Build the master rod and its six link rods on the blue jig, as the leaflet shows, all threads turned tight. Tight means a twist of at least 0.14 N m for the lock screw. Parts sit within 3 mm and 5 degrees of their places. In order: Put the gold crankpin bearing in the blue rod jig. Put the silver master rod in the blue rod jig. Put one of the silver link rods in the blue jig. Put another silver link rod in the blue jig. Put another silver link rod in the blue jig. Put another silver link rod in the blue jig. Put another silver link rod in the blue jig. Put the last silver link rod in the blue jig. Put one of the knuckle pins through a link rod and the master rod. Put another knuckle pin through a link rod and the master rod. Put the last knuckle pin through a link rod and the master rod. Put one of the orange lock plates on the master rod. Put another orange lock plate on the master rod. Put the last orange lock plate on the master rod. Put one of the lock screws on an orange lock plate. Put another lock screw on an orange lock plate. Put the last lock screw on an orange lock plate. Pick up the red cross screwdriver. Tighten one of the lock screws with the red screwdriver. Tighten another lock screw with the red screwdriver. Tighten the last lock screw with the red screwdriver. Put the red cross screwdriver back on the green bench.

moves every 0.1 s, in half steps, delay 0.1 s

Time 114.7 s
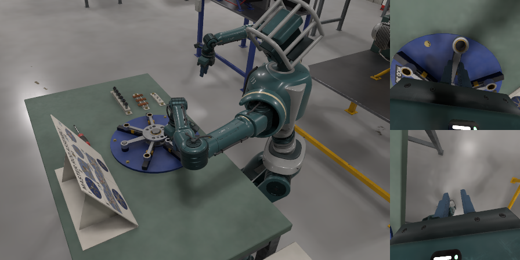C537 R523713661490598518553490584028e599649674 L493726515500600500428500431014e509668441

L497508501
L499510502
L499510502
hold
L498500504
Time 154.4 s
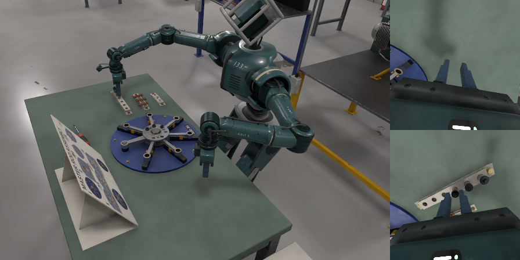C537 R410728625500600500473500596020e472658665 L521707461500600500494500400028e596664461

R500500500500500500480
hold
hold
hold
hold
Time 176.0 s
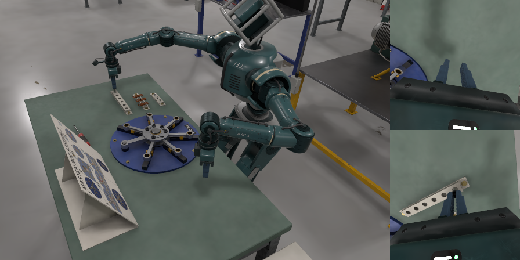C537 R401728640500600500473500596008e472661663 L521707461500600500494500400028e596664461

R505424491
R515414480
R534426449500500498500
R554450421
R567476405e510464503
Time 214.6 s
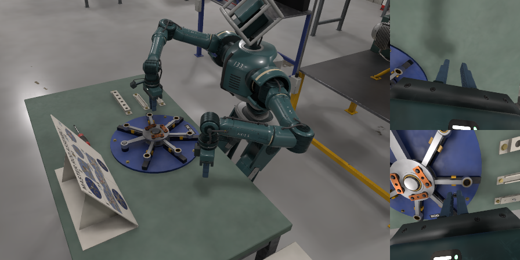C537 R463715567501600500448500586010e472644644 L521707461500600500494500400028e596664461

R495506414
R494510434
R494512461
R497514481
R499508494
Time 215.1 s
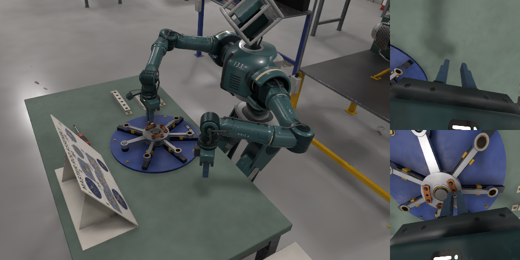C537 R462717549500600500448501586010e475649622 L521707461500600500494500400028e596664461

hold
R498500500
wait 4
R500502500
R500506500502500500500
R498510500
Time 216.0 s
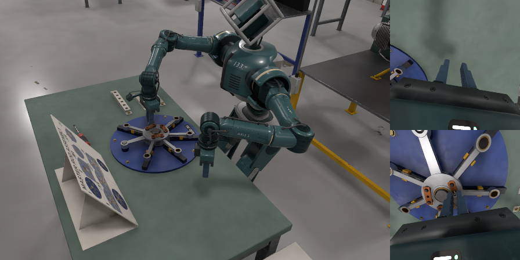C537 R462718548500600499448501586010e475649621 L521707461500600500494500400028e596664461

R498510500
R500510500
R500512500
R500512500
R500512500
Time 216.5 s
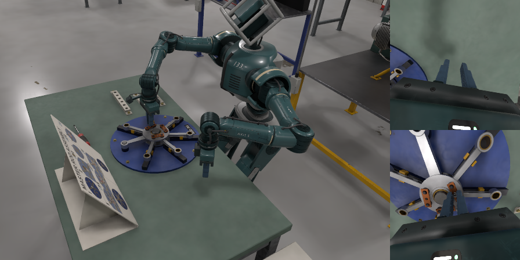C537 R462721548500600500448500586010e475651621 L521707461500600500494500400028e596664461

R500510500
hold
R500500500
hold
hold
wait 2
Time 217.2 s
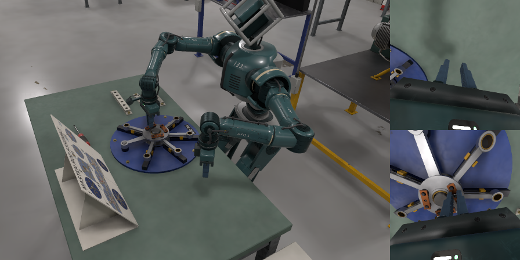C537 R462722548500600500448500586010e475652620 L521707461500600500494500400028e596664461

hold
R500500500500500500510
R500500500500500500508
hold
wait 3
R501480508500500500504
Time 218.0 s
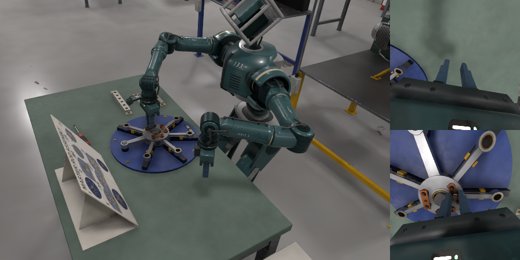C537 R462722548500600500448500586018e475652620 L521707461500600500494500400028e596664461

R501464522500498500500
R499472561500494500500
R499492601500492500500
R498500621500490500500
R501500626500490500500
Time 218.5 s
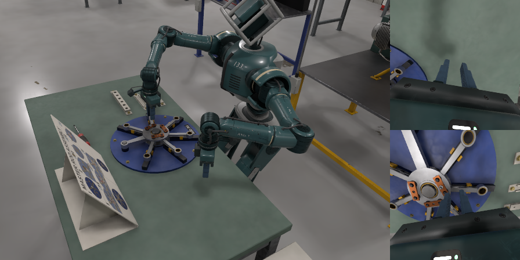C537 R461717561500600500445500584022e473647634 L521707461500600500494500400028e596664461

R501500626500490498500
R500500623500490498500
R499500625502490500500e527498617
R501500626502490500500e536500611
R502500624502490498500
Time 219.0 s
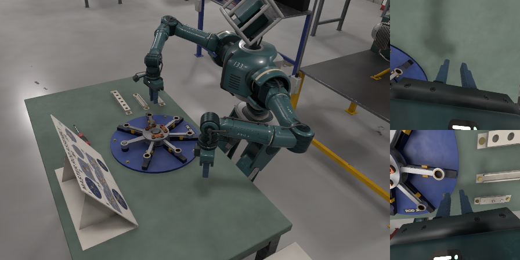C537 R461717595499600499437500578022e475646668 L521707461500600500494500400028e596664461

R500502623500490498500
R498516617500490500500
R501534601502490500500
R502550569502492498500
R500556538502494498500
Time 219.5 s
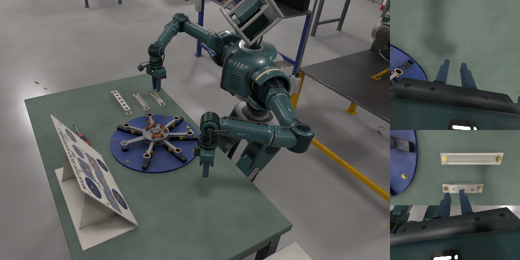C537 R461721627499600499430500572022e489653696 L521707461500600500494500400028e596664461

R500546516
R499530506e500502502
hold
R498502500
hold
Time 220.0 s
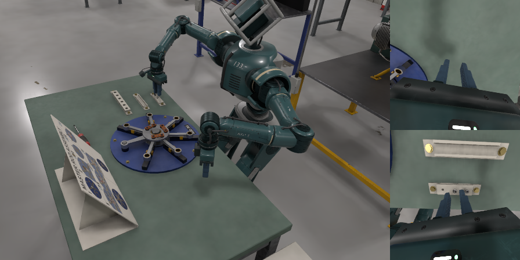C537 R461731633500600500428500570022e491656699 L521707461500600500494500400028e596664461

hold
hold
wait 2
R500512498
R500524498
R500526500498500502500
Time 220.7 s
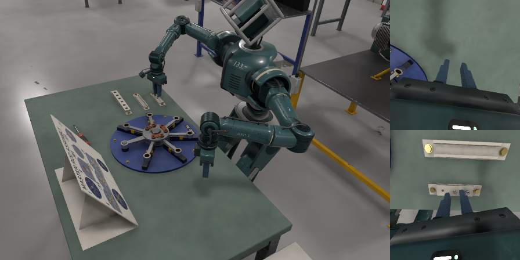C537 R461732632500600500428500570022e490656698 L521707461500600500494500400028e596664461

R500518500
R500510500500500500500
hold
R500500500
R502498500500500500478
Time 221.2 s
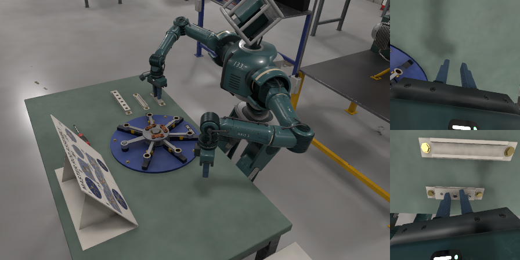C537 R461736632500600500428500570022e490658698 L521707461500600500494500400028e596664461

hold
R500500500
hold
hold
hold
R500480498500498500500
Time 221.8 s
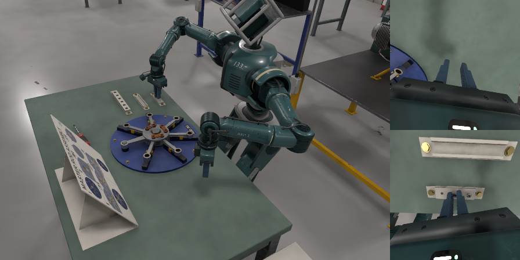C537 R461736632500600500428500570010e490658698 L521707461500600500494500400028e596664461

R501454494500494500500
R503424478500486500500
R506408458500476500500e489462480
R513426429500468500500e469456451
R517454403500466500500
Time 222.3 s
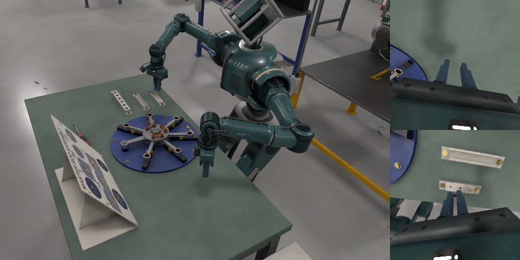C537 R462719626499600499419500559010e490653696 L521707461500600500494500400028e596664461

R519480390500468500500
R519496386500470500500
R520500384500470500500
R519500386500470500500e464488389
R522500384498470500500e474488389
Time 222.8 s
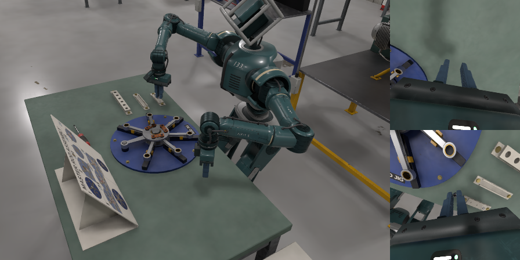C537 R468715595500600500405500532010e476646672 L521707461500600500494500400028e596664461

R522500384498470500500
R520500384500470500500
R519500386500472500500
R518500394498474500500
R517502403498474502500
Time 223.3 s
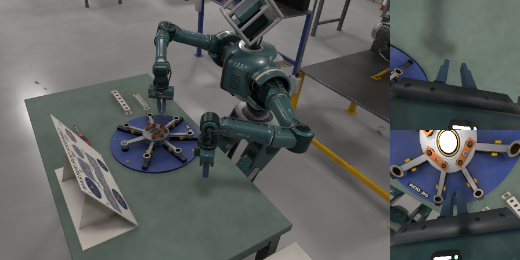C537 R474715564500600501400500505010e472645640 L521707461500600500494500400028e596664461

R512506421498480502500
R509510441500486500500
R505512464500492500500
R503512480
R501508492
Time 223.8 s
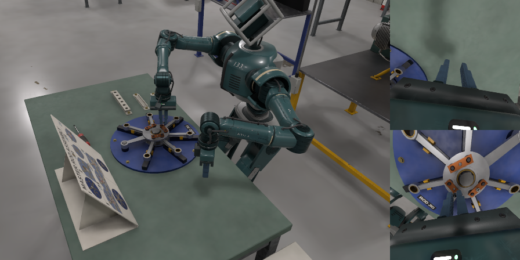C537 R477717547500600500400500490010e475649621 L521707461500600500494500400028e596664461

hold
hold
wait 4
R500502500
R500506500500498500500
R502510500
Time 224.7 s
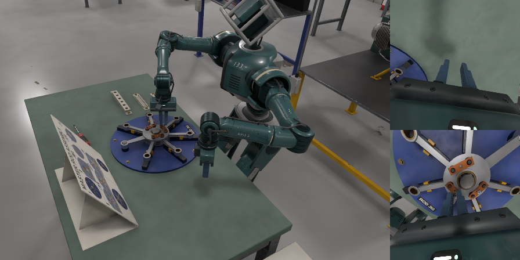C537 R477718546500600500400500490010e476650620 L521707461500600500494500400028e596664461

R502512500
R500512500
R500512500
R500512500
R500512500
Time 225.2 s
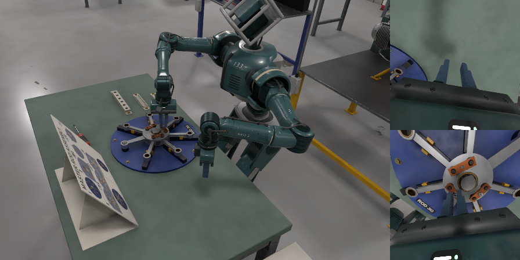C537 R477721546500600500401500490010e475651620 L521707461500600500494500400028e596664461

R500510500
hold
R500500500
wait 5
R500500500500500500510
R500500500500500500508
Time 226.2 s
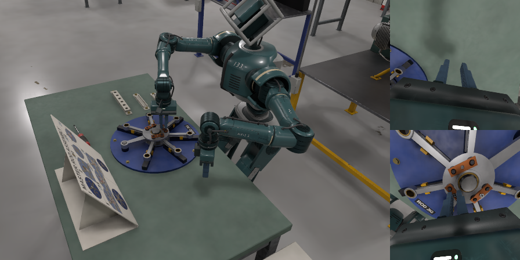C537 R477722546500600500401500490010e475652620 L521707461500600500494500400028e596664461

hold
hold
hold
hold
R499482506500502500504
R495466519500504500500
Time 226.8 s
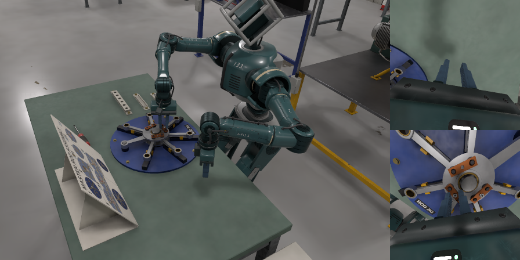C537 R477722546500600500401500490019e475652620 L521707461500600500494500400028e596664461

R487472559500514500500
R479490598500524500500
R474498615500530500500
R476500620500530498500
R476500620500530498500
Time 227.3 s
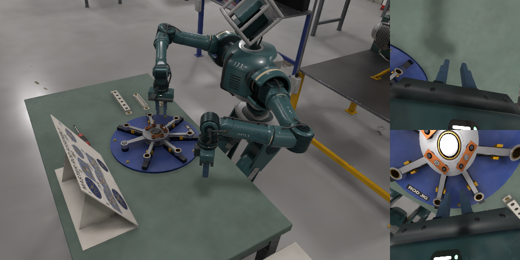C537 R472717568500600500400500509022e472648639 L521707461500600500494500400028e596664461

R474500619502530500500e513490613
R474500619502530500500
R476500620500532498500
R476500620500530498500
R476500622502530500500
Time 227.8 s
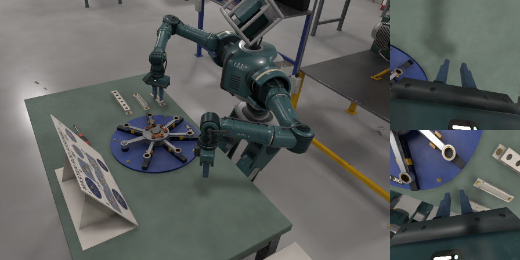C537 R465717601501600499407501537022e476647671 L521707461500600500494500400028e596664461

R474500619502530500500
R476504616502530500500e556520587
R478520608502530500500e554522573
R480534592500528500500e546524556
R486548563500522500500
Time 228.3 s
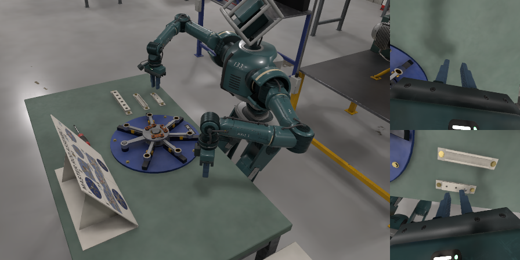C537 R458720632500600500422500562022e490653697 L521707461500600500494500400028e596664461

R493554533502516500500
R496546516
R497528506500502500500
R500512500
hold
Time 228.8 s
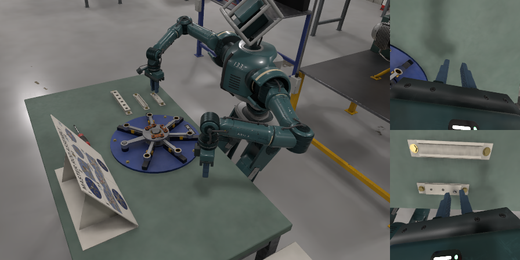C537 R457731639500600500428500570022e494658702 L521707461500600500494500400028e596664461

hold
R500500500
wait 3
R500512500
R500524500
R500526500
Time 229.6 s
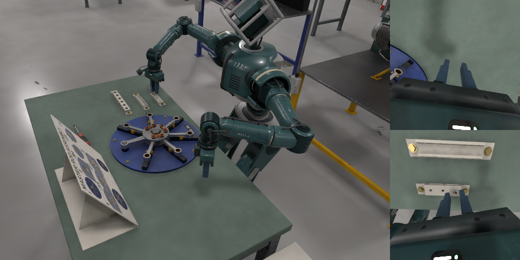C537 R457732639500600500428500570022e494658702 L521707461500600500494500400028e596664461

R500518500
hold
R500502500
R500500500500500500478
hold
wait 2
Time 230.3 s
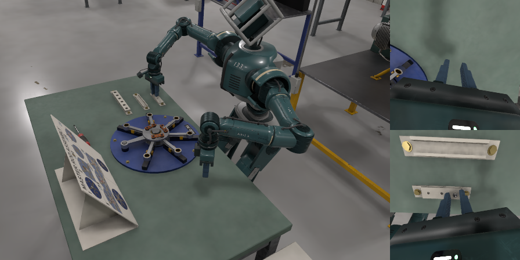C537 R457736639500600500428500570022e493659701 L521707461500600500494500400028e596664461

hold
hold
hold
hold
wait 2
R501476496
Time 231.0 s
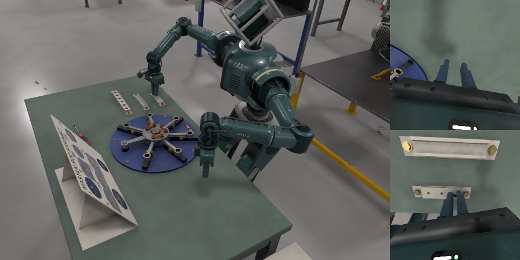C537 R457736639500600500428500570010e493659701 L521707461500600500494500400028e596664461

R501448490
R502420474500502500500
R505408452e483462477
R510428421e461456450
R514460395502502500500e446462427
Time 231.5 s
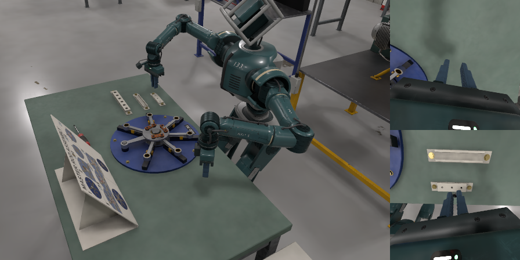C537 R458718631500600500429500570010e492654699 L521707461500600500494500400028e596664461

R516484379e441468410
R517496377e445476399
R514500379e453482396
R516502379498502500500e461488395
R517500377498502502500e468492388
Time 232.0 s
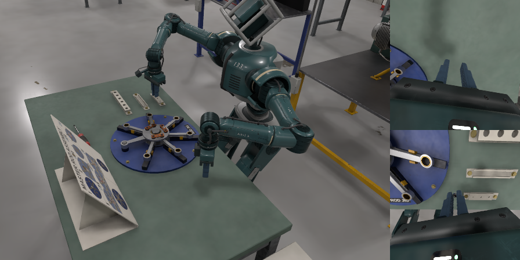C537 R462715599500600501429499571010e477646674 L521707461500600500494500400028e596664461

R517500377e477496385
R515500377e487498385
R514500379498502500500
R514500379
R516500379500502502500
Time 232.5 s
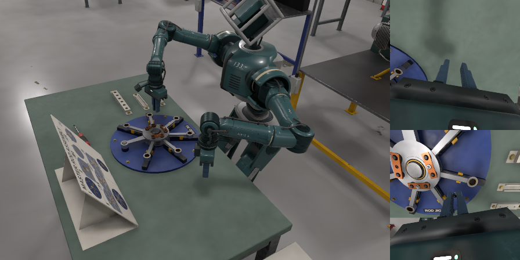C537 R467715565500600501431500572010e472645642 L521707461500600500494500400028e596664461

R516500383
R513500391
R510504408
R507510430
R503514456
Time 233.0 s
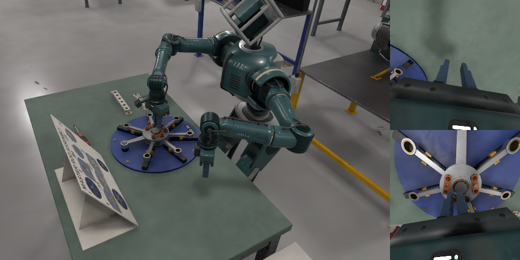C537 R471716536500600501431499573010e479650612 L521707461500600500494500400028e596664461

R501512478
R499508492
hold
R500500500500502500500
hold
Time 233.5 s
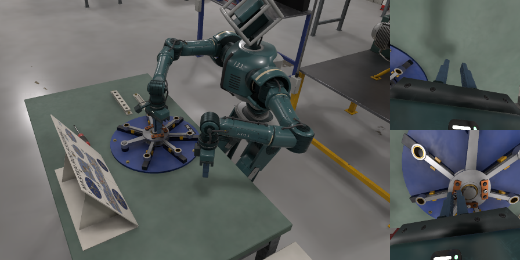C537 R472718531500600500431499573010e482653605 L521707461500600500494500400028e596664461

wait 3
R498502502
R497506504498498500500
R498510502
R498512500
R500512500
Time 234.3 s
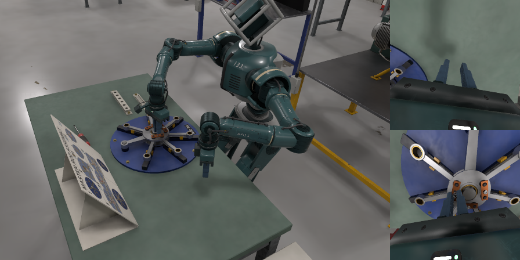C537 R471719532500600500431500573010e482653606 L521707461500600500494500400028e596664461

R502512500
R500512500
R500512500
R500510500
R500498500
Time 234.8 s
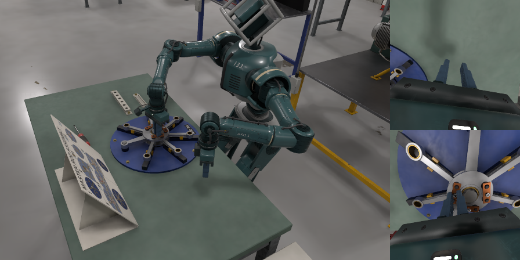C537 R472722532500600500431500573010e482655606 L521707461500600500494500400028e596664461

R500496500
hold
hold
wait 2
R500498500500500500510
R500500500500500500508
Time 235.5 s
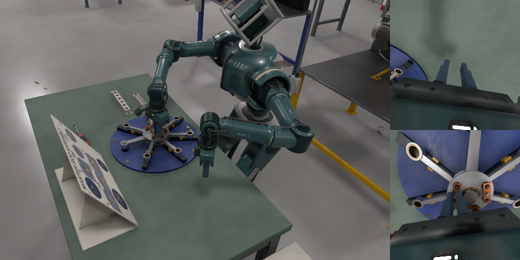C537 R472722532500600500431500573010e482655605 L521707461500600500494500400028e596664461

hold
hold
hold
hold
R500488500
R500476500
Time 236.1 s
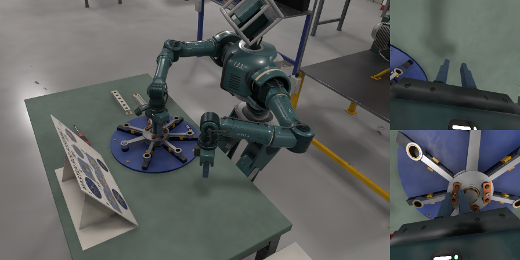C537 R472722532500600500431500573018e482655605 L521707461500600500494500400028e596664461

R500468500
R500466500
R500474500
R500484500
hold
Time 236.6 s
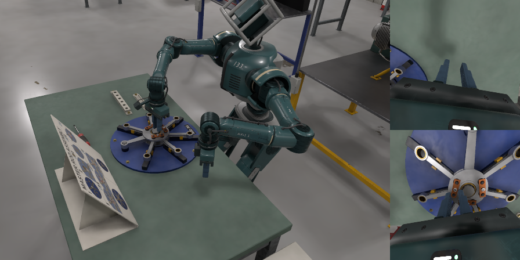C537 R471714532500600500431500573018e482651606 L521707461500600500494500400028e596664461

hold
hold
B501499503
B503497513
R500500500 B506494528
B509491542
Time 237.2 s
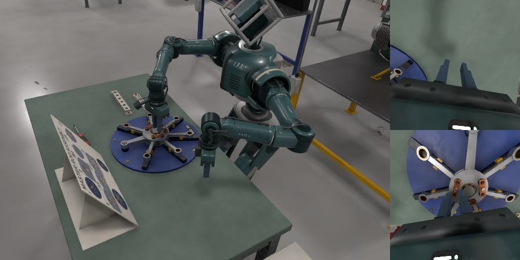C537 R472713530500600500430500572018e481650605 L523707460500600500495500400028e597664462

B512488554
B515486563
B516485569
R500500500 B516485571
B516485571
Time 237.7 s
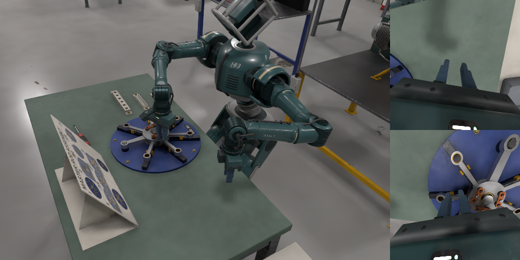C537 R479713513500600500417500555018e473650587 L544707455500600500516500401028e616664472

B516485569
B514487561
B512489552
B509491540
B506494526
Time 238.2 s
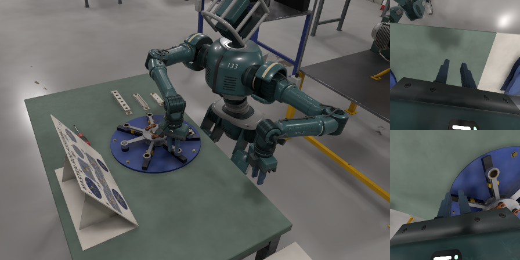C537 R492713494500600500406500533018e468650565 L569707454500600500540500408028e635664488

B503497512
hold
hold
hold
hold
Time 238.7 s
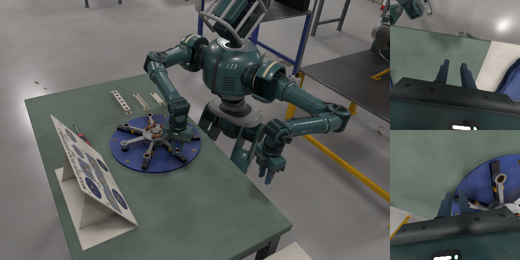C537 R495713491500600500404500529018e467650561 L574707455500600500544500410028e638664492

R477500510500494500518
R449502523499488502500
R415502537500482503500
R395504549500478503500
R384504553500474503500
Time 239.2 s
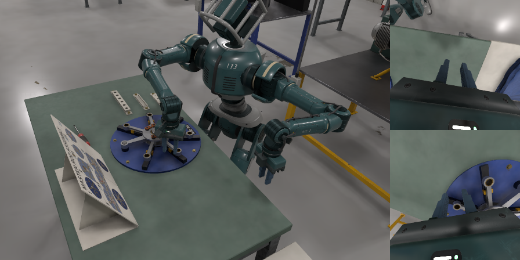C537 R488714495499600499403499523033e459650566 L574707455500600500544500410028e638664492

R382504552500474503500
R384504553500474503500
R384506553500474503500
R384504553502474504500
R384504553502474504500
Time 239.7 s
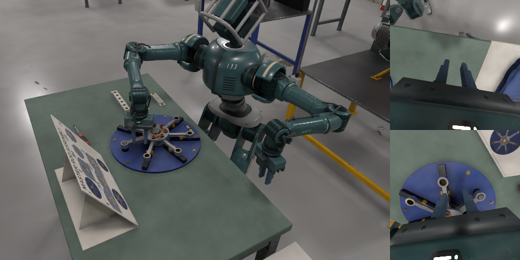C537 R456715509497600498400497498036e441651585 L574707455500600500544500410028e638664492

R382504552500474503500
R382504552500472503500
R385504552500472503500e480504548
R384504553500474503500
R382502552499474504500
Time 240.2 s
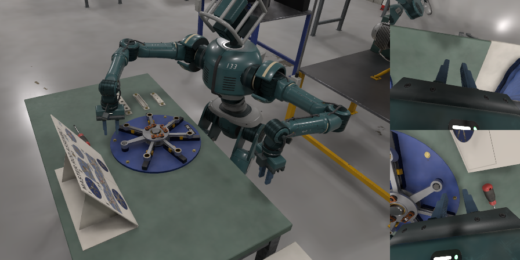C537 R420716524495600497404494471036e432653600 L574707455500600500544500410028e638664492

R385504552499474504500
R389512550502472504500
R401522544502472504500
R424538534500478503500
R454548519500484503500
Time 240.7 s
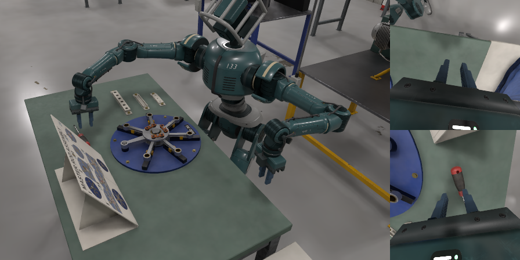C537 R389719538493600495415491448036e430658606 L574707455500600500544500410028e638664492

R478544508
R493530502499498502500
R500514500
hold
hold
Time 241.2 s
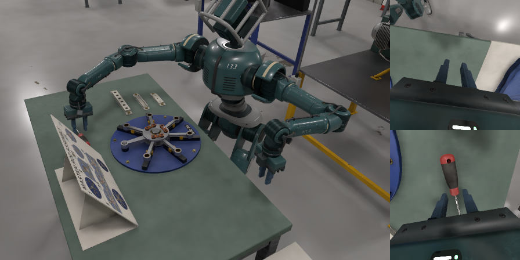C537 R383728541492600494419490442036e430663605 L574707455500600500544500410028e638664492

hold
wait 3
R499514502500502500500
R498528503500506500500
R498538503
R497538500
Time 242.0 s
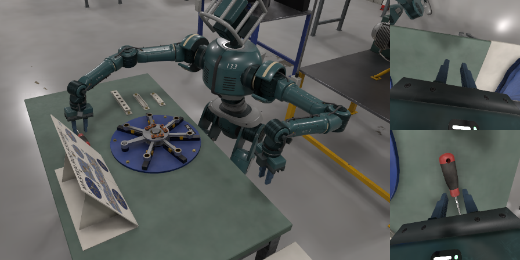C537 R383731541492600494418490444036e430665605 L574707455500600500544500410028e638664492

R498530499
R498520499
R498510499
hold
hold
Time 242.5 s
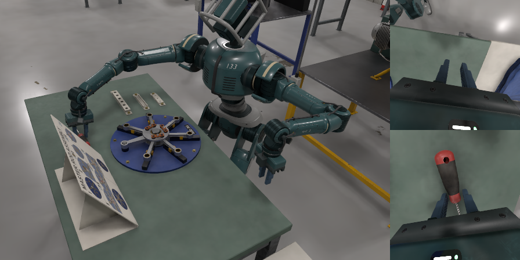C537 R382738541492600494417490445036e430668603 L574707455500600500544500410028e638664492

R500500500502500501464
hold
R500498500500500500500
hold
hold
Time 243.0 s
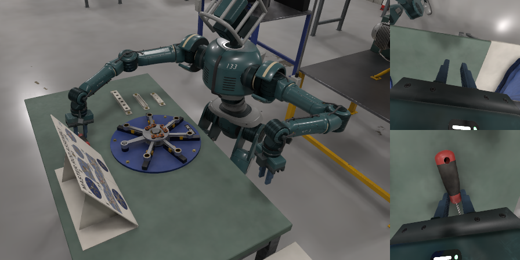C537 R382738541492600495417490444027e430668603 L574707455500600500544500410028e638664492

hold
R502474501
R506446499
R517414498497500498500
R535396495495498493500 L499500502502498501520
